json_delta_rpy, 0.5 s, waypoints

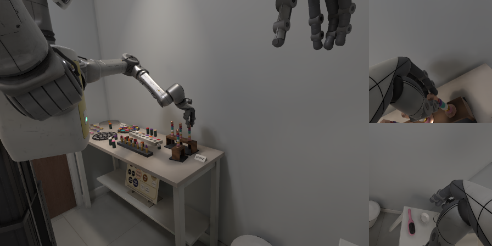R 500 -454 1338, 0 0 -100, 100 0 0, 104, tips 9 -10 133, 25 112 135, 7 113 135, -11 113 131. L 647 299 971, -1 1 -100, -84 -54 1, 8, tips 17 -40 133, 25 -64 134, 6 -64 135, -11 -45 63. Base. Camera 169 -697 1298, 39 88 -27, 91 -42 -2

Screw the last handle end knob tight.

{"right": {"position": {"x": -0.1, "y": 0.5, "z": 0.1}, "rotation": {"roll": -0.1, "pitch": 0.0, "yaw": 0.0}}, "left": {"position": {"x": -0.5, "y": 2.3, "z": -0.3}, "rotation": {"roll": -0.6, "pitch": -0.4, "yaw": -60.0}, "grip": 0.00, "thumb": {"thumb_x": -1.0, "thumb_y": -9.2, "thumb_z": -2.9}, "index": {"index_x": -0.7, "index_y": 4.5, "index_z": -1.4}, "middle": {"middle_x": 0.0, "middle_y": 5.4, "middle_z": -2.4}, "ring": {"ring_x": 0.0, "ring_y": -1.1, "ring_z": -2.5}}, "base": {"forward": 0.1, "left": 0.1, "turn_left": 0.0}}
